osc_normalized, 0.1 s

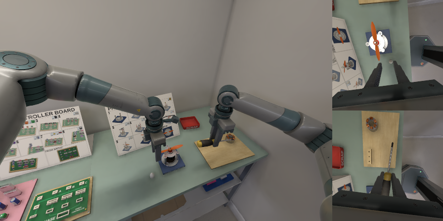R 528 -343 168, 0 0 -100, -100 -1 0, 26. L 528 -53 149, 0 0 -100, -99 -17 0, 42. Base. Camera 142 -20 667, 80 -17 -57, -20 -98 0

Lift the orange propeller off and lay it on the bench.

[0.000, 0.000, 0.000, 0.000, 0.000, 0.000, 0.74, 0.056, -0.095, 0.001, 0.005, 0.005, 0.000, 0.39, 0.000, 0.000, 0.000]
